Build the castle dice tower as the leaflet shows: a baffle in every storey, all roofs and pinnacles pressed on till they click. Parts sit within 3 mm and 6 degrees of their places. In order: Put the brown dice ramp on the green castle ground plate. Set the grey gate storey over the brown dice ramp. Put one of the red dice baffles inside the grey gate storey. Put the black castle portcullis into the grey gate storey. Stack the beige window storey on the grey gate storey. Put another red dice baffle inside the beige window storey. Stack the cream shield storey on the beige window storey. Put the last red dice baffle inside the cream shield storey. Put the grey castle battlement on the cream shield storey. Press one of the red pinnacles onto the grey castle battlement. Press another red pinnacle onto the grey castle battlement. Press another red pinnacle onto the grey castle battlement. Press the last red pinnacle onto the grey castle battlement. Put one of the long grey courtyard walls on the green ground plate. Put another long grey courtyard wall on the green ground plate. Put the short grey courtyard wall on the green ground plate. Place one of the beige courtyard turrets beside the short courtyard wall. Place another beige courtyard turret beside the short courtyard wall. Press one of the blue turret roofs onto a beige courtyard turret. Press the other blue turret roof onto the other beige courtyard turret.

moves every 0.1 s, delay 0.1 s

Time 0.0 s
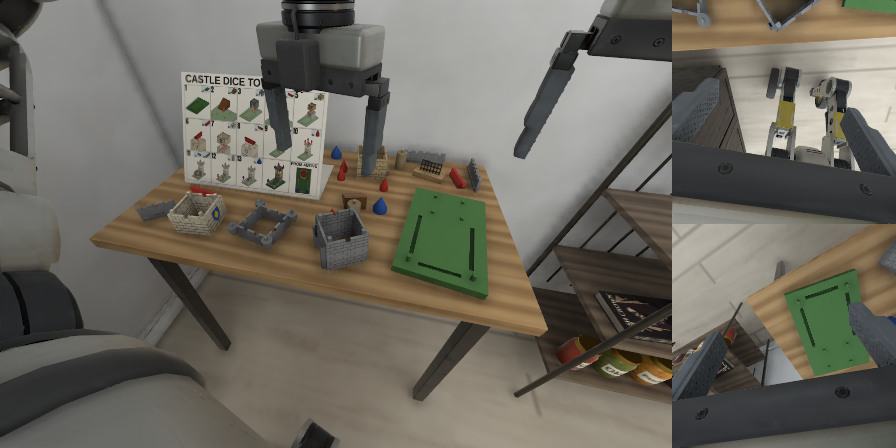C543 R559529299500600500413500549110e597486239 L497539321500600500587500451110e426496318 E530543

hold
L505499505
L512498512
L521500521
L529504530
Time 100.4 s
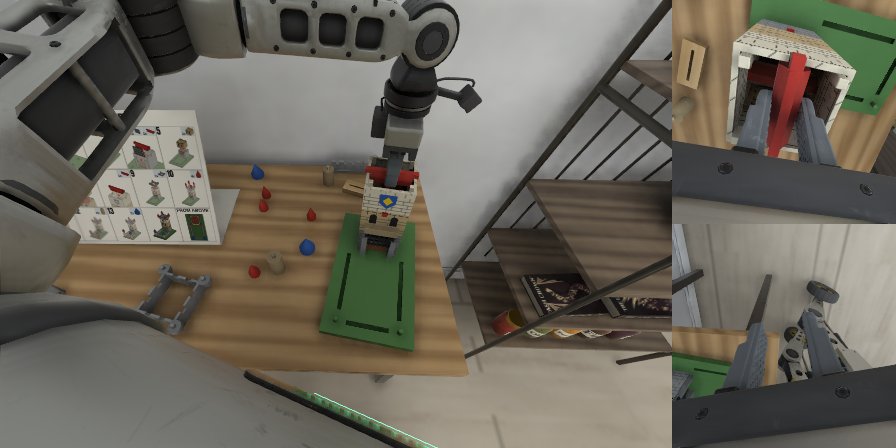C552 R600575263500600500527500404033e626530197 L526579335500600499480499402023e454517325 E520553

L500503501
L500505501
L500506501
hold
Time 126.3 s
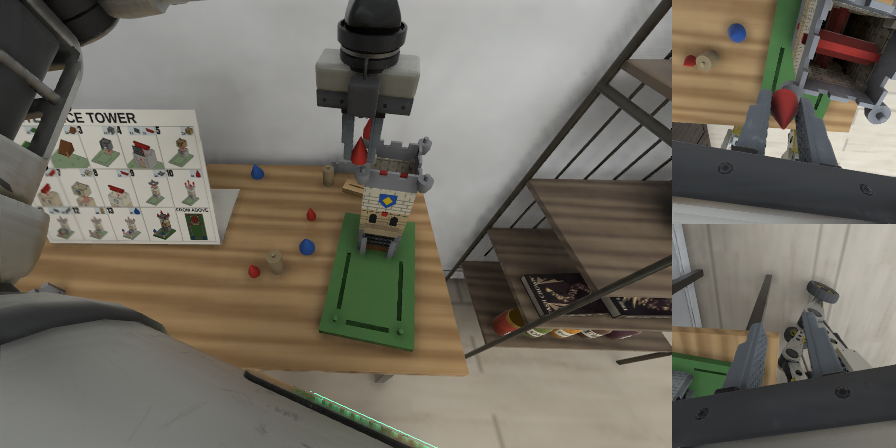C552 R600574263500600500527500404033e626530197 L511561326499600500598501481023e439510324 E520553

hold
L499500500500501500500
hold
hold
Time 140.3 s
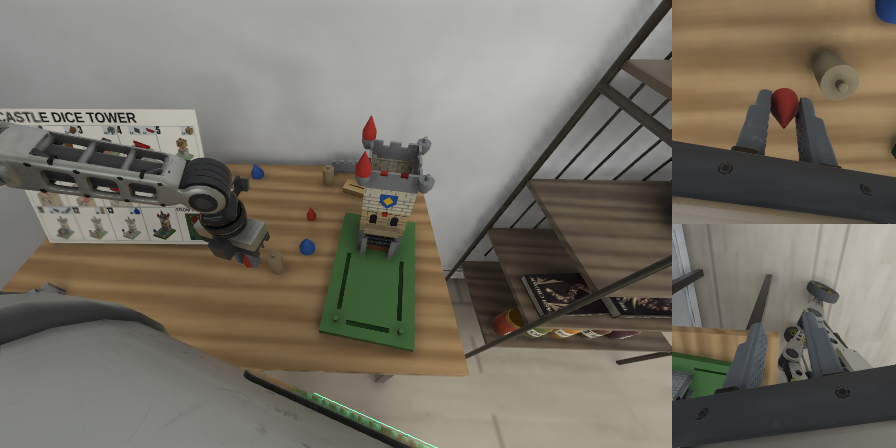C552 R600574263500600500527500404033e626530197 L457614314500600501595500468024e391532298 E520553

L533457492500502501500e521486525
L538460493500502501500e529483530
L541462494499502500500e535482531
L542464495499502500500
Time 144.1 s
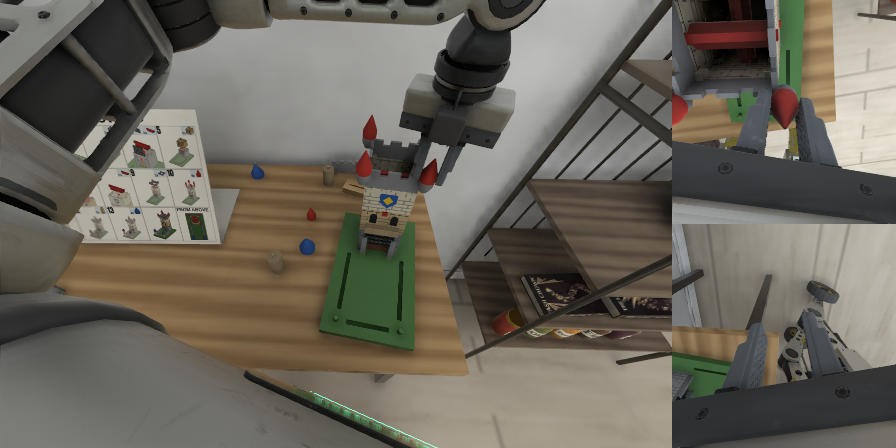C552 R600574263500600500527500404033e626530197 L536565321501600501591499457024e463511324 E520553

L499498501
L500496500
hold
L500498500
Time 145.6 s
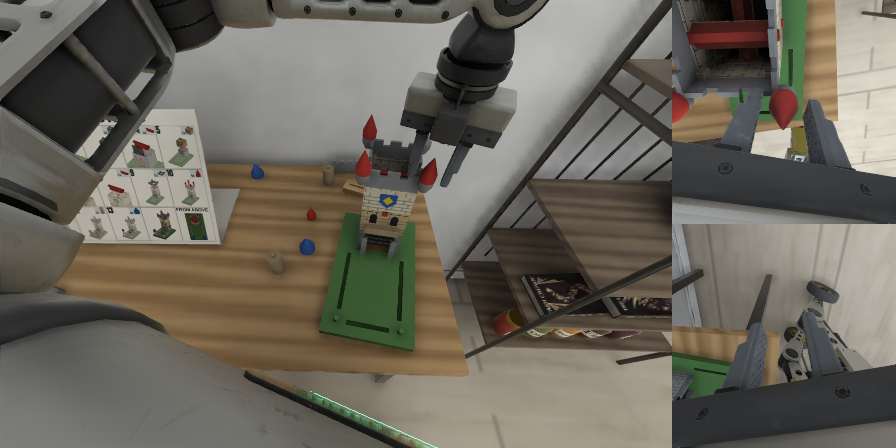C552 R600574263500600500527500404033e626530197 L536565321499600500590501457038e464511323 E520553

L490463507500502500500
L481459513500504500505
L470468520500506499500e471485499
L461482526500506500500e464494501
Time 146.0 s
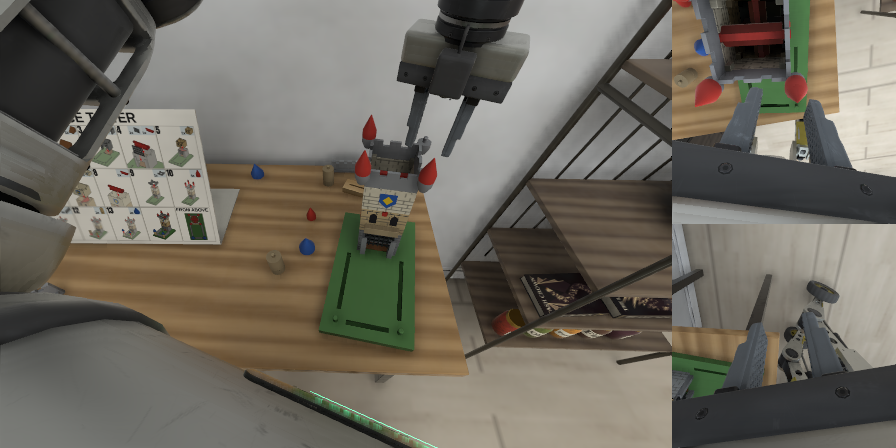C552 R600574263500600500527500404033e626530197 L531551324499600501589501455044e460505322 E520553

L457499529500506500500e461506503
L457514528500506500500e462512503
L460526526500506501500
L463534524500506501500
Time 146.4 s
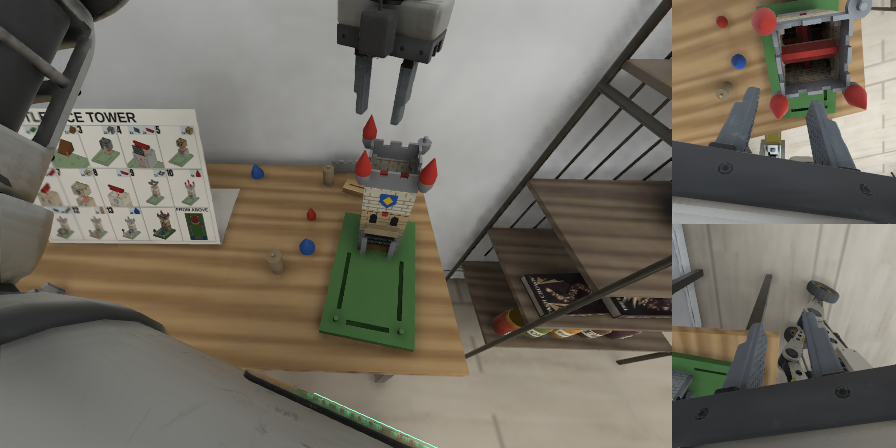C552 R600574263500600500527500404033e626530197 L514549336501600501585500447043e443506323 E520553

L468539522500506500500
L471542520500506500500
L474546518500505500500
L476548516500505500500
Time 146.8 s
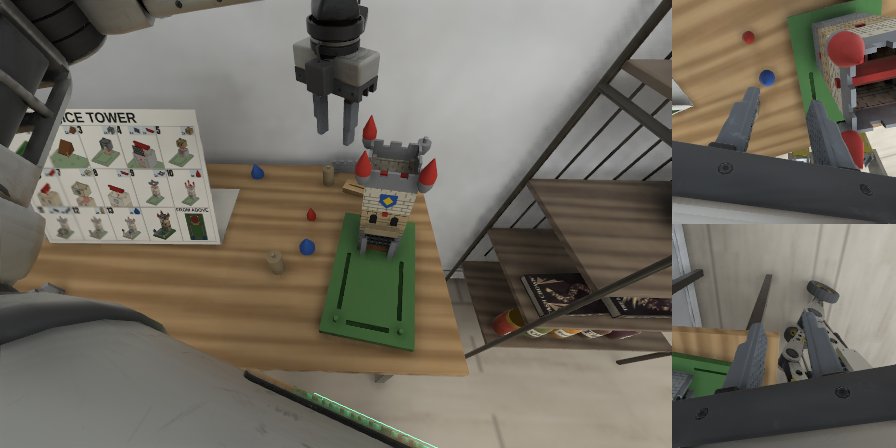C552 R600574263500600500527500404033e626530197 L499565345500600500579500439043e430516323 E520553

L479549514500506500500e485520497
L482550512500506500500e491517498
L484552510500506501500
L487553509501506500500
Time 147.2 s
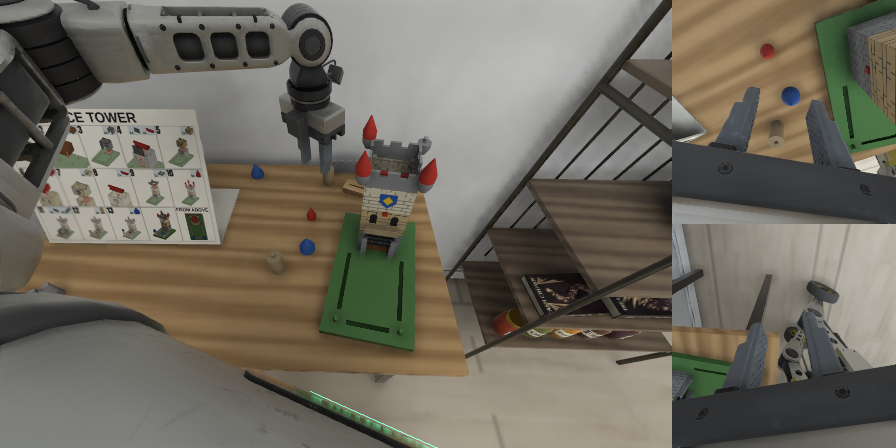C552 R600574263500600500527500404033e626530197 L490587352500600500574500432043e424525322 E520553

L490553507501506500500
L492551505500505500500
L495543503500503500500
L498533501
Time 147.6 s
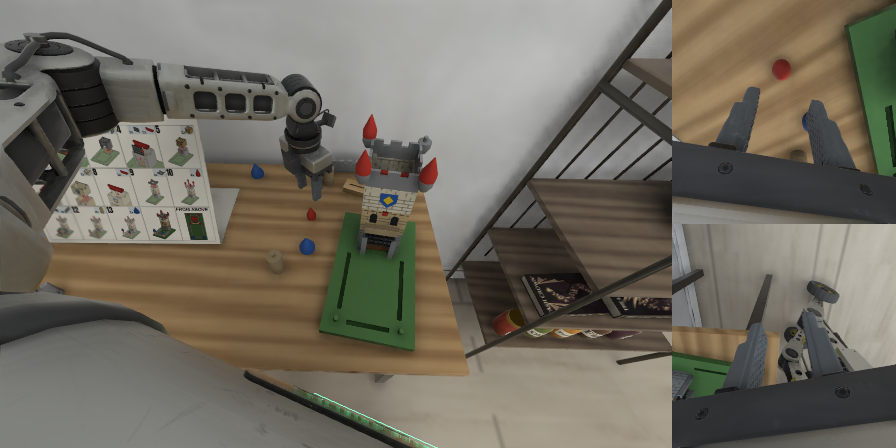C552 R600574263500600500527500404033e626530197 L485609355500600500568500426043e424535322 E520553

L500517500e503504500
L500505500
hold
L500500500
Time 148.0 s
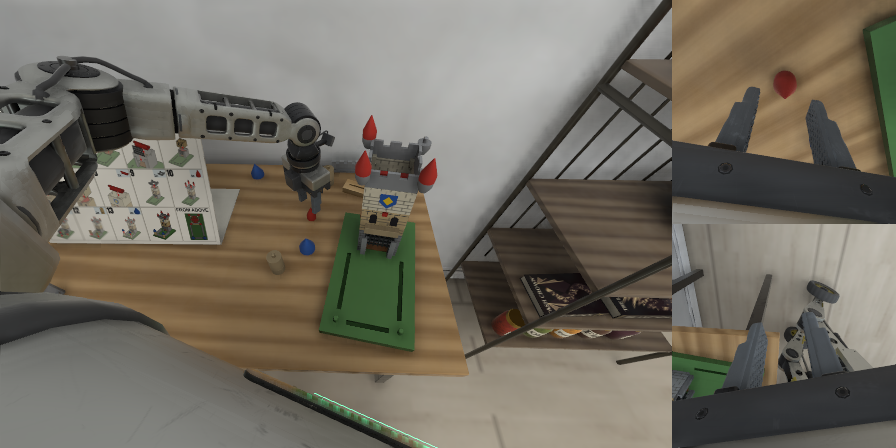C552 R600574263500600500527500404033e626530197 L484619355500600500567500426043e426539322 E520553

hold
hold
L500510500
L501521501500501499500
L501527500
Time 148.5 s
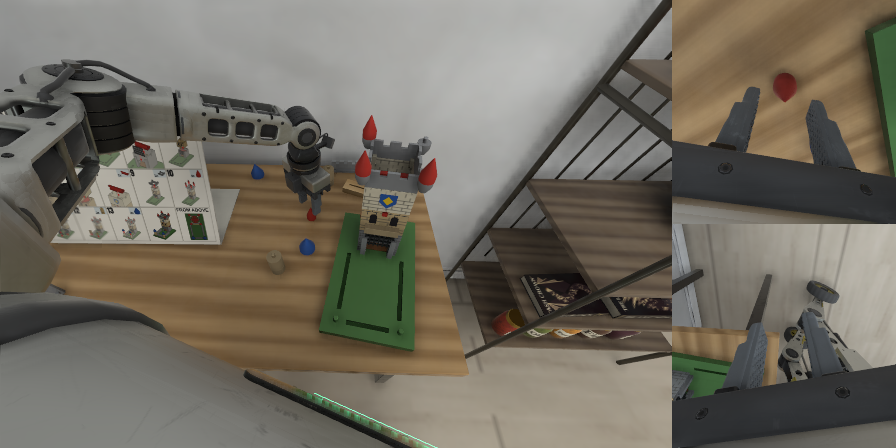C552 R600574263500600500527500404033e626530197 L484622355500600500567500426043e426539322 E520553

L500524500500500500500
L500515500
L500505500
hold
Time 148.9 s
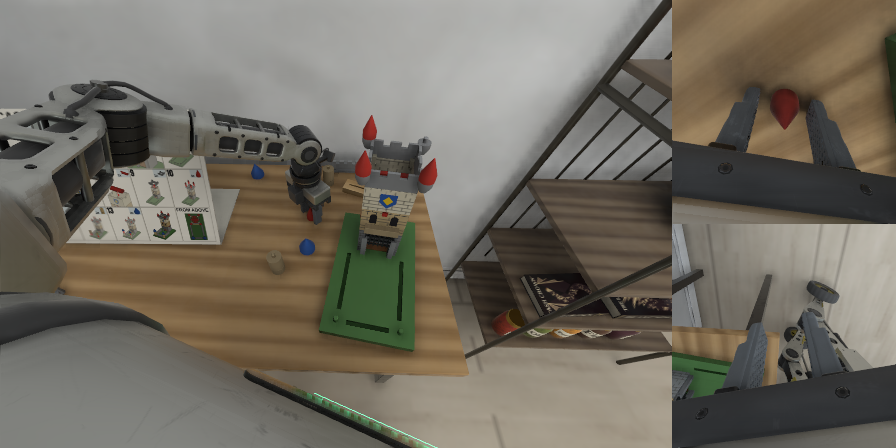C552 R600574263500600500527500404033e626530197 L485630355500600500567500425043e428544322 E520553

L500500500500500500460
L500500500500500500460
L500500500500500500474
hold
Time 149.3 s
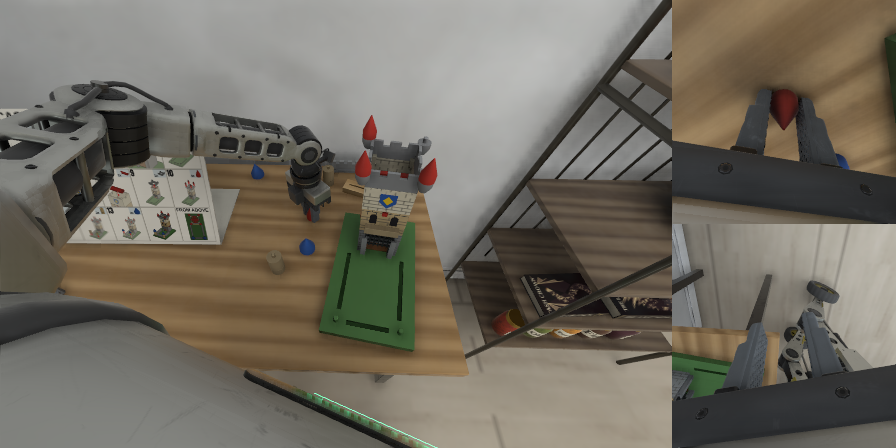C552 R600574263500600500527500404033e626530197 L485630355500600500566500425024e429544322 E520553

L500498500
L500489501
L502477502
L506465506500501500500
L510458510e503480504
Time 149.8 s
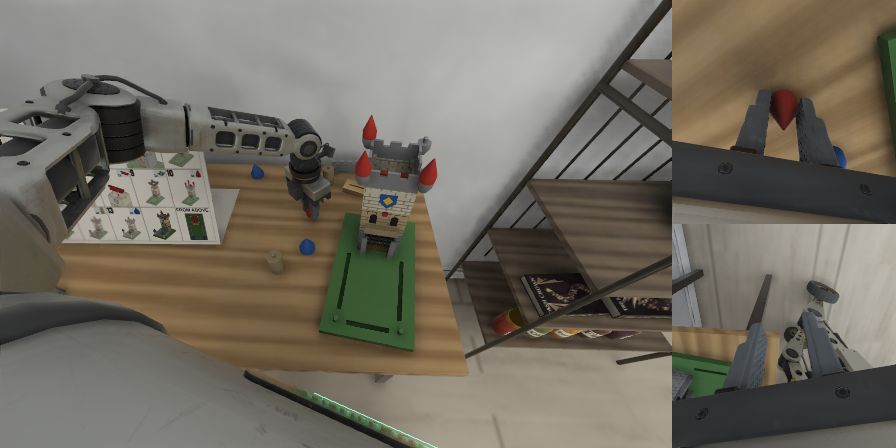C552 R600574263500600500527500404033e626530197 L485625356500600500566500425024e427542322 E520553

L514455513499501500500e510478506
L517455515499502500500
L521456515500502500500
L522457515500502500500
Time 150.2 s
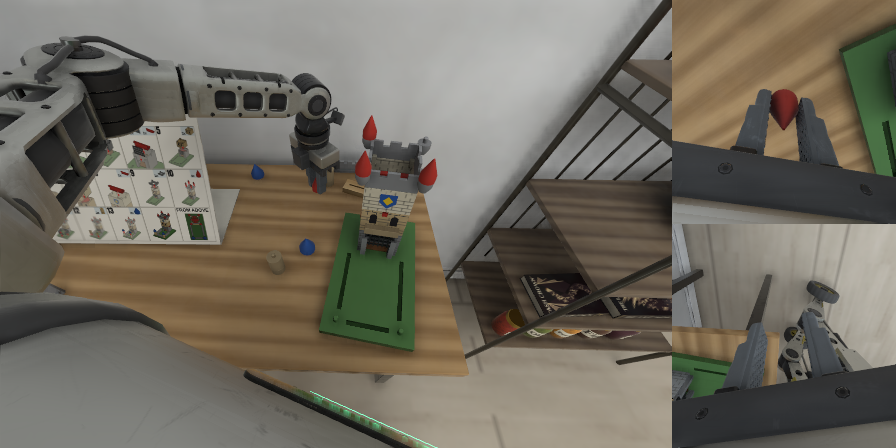C552 R600574263500600500527500404033e626530197 L491606361501600500565499424024e431534324 E520553

L524457514
L526458512500502501500
L528459510
L530460508501502500500e533481501
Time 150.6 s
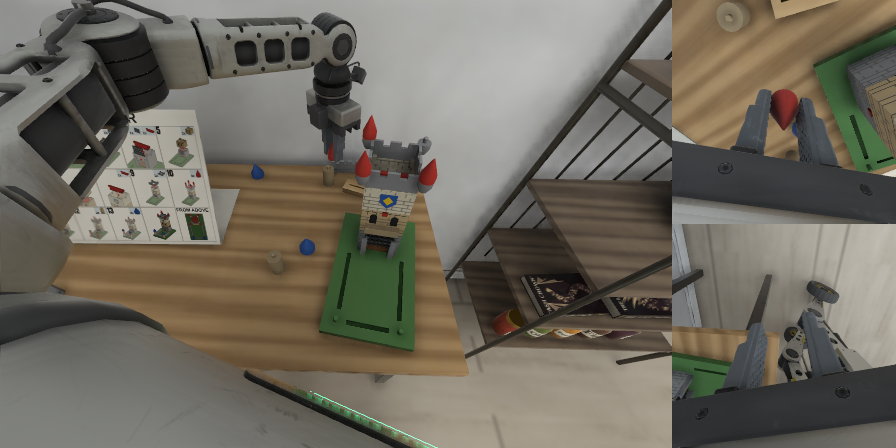C552 R600574263500600500527500404033e626530197 L501587367500600499563500422024e442527326 E520553

L532461503e534480499
L534462499500502500500e537481496
L536465493e535483493
L537468486500501500500
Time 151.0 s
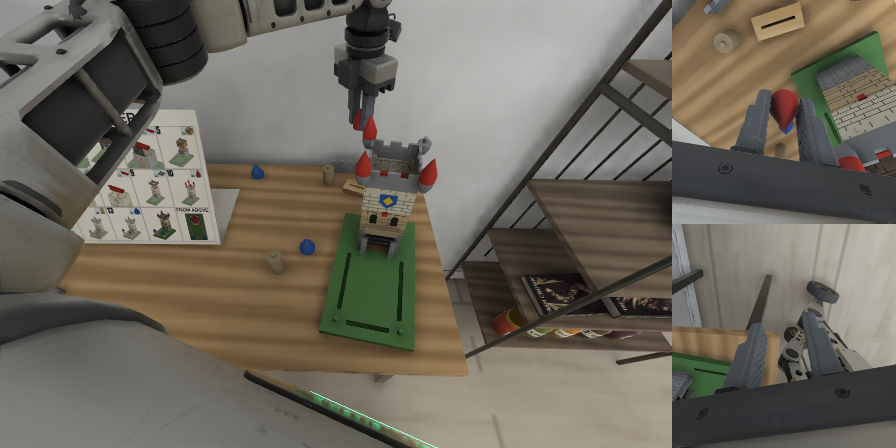C552 R600574263500600500527500404033e626530197 L515570369500600500560500420024e457519326 E520553

L536474478501502500500
L535482471
L532490465500502500500
L527498463
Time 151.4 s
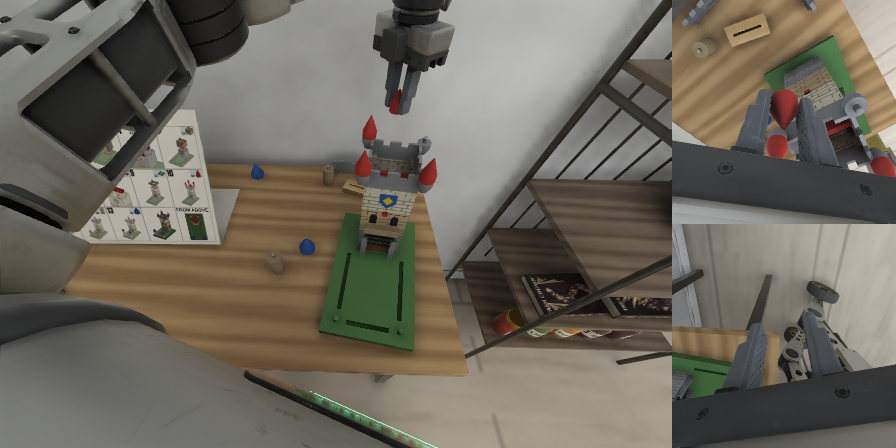C552 R600574263500600500527500404033e626530197 L530559360500600501559500419024e469513322 E520553

L519506469e503499498
L511511478
L505508488
hold
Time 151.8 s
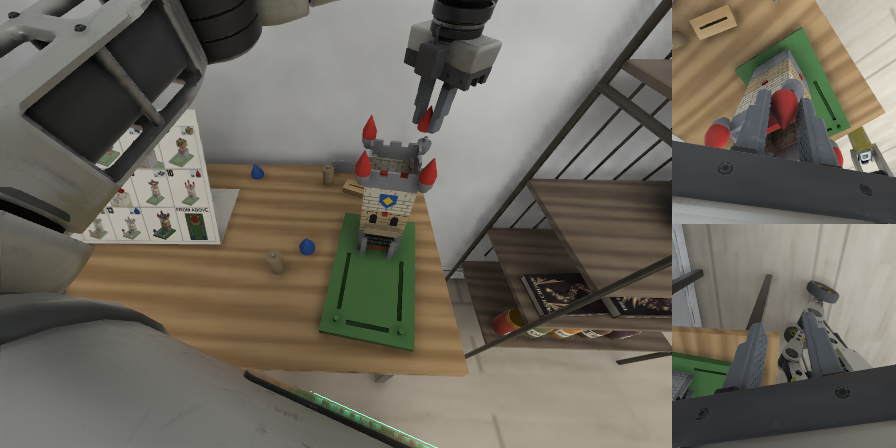C552 R600574263500600500527500404033e626530197 L539560346500600500558500418024e472513321 E520553

hold
hold
L501501501500501500500
L501502501500502500500
L501502501
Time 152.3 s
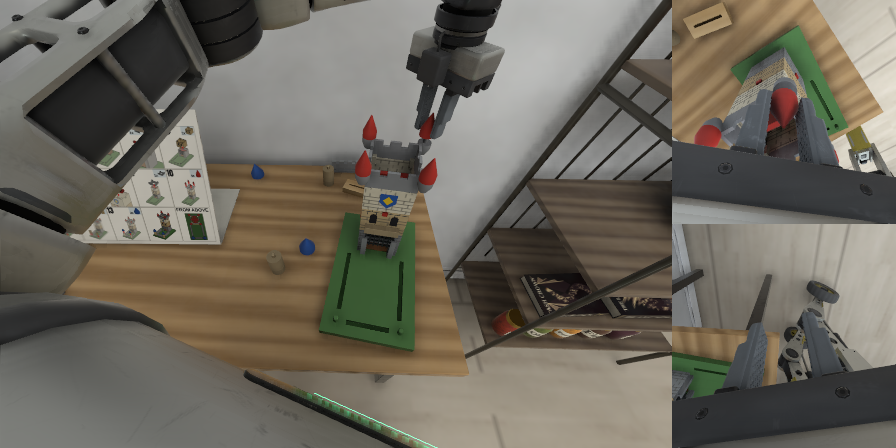C552 R600574263500600500527500404033e626530197 L540561345500600500557500418024e472513321 E520553

hold
hold
hold
L500500499
hold
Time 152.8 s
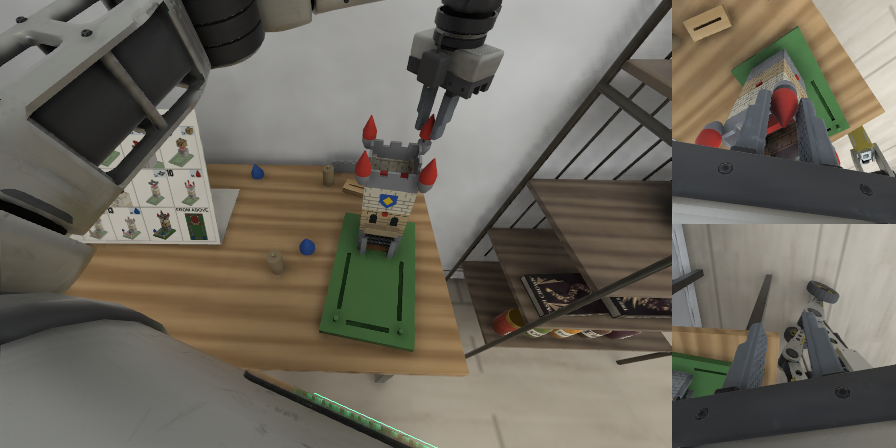C552 R600574263500600500527500404033e626530197 L540562346500600500556500417024e472514321 E520553

L500502499
L500505500
L500507500
L500507500
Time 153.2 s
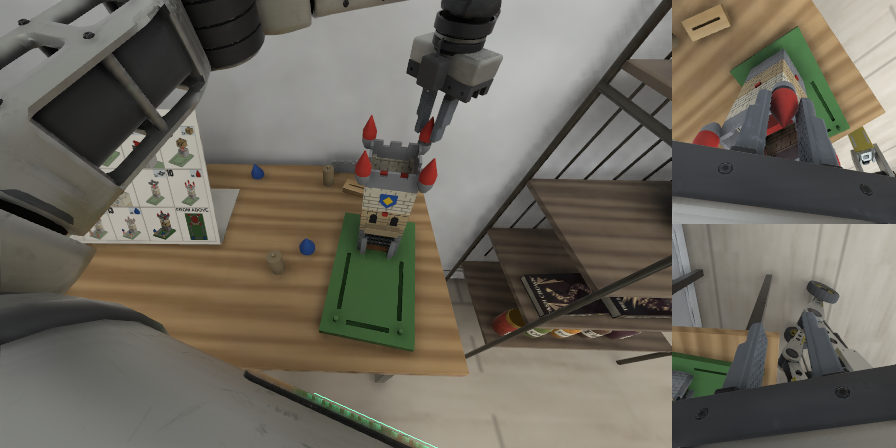C552 R600574263500600500527500404033e626530197 L540563345500600500556500417024e472514322 E520553

L500505500
hold
hold
L500505500
L499508499
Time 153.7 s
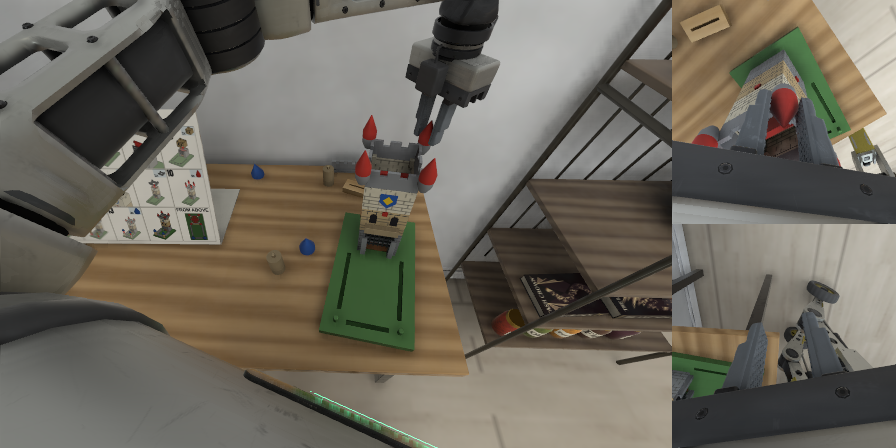C552 R600574263500600500527500404033e626530197 L540564345500600500556500417024e472515322 E520553

L499510499
L499512499499500500500
L499512499
L499510499
